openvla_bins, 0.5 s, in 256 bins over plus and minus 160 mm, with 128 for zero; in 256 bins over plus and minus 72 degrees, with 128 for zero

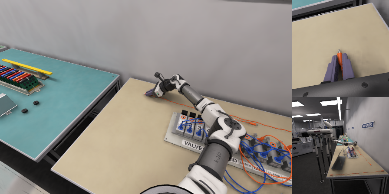R 13 -23 864, -72 28 63, 35 -64 68, 10. Base. Camera 592, 0 -73 -69

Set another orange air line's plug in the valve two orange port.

136 105 101 128 129 127 0 128 128 128
